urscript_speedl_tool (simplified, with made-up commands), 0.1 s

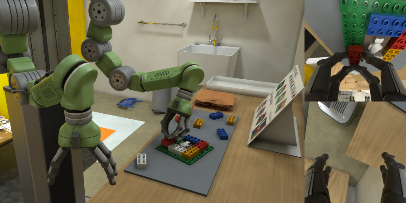R -161 406 564, 0 100 0, 100 0 2, 126, tips 18 -74 147, 18 74 147, -18 74 147, -18 -74 147. L 79 477 915, -31 88 -36, 77 1 -64, 25, tips 19 19 146, 18 -22 146, -18 -6 146, -18 4 146. Base. Camera 1333, 1 35 94, 100 -2 0

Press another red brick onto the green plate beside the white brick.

right: speedl(in_tool([0.000, 0.000, 0.000, 0.00, 0.00, 0.00]), a=5)
right: rq_move(0)
right: set_thumb([0.000, 0.000, 0.000])
right: set_index([0.000, 0.000, 0.000])
right: set_middle([0.000, 0.000, 0.000])
right: set_ring([0.000, 0.000, 0.000])
left: speedl(in_tool([0.015, 0.005, 0.030, 0.00, 0.00, 0.00]), a=5)
left: rq_move(235)
left: set_thumb([0.000, 0.000, 0.000])
left: set_index([0.000, 0.000, 0.000])
left: set_middle([0.000, 0.000, 0.000])
left: set_ring([0.000, 0.000, 0.000])
set_base([0.000, 0.000, 0.00])
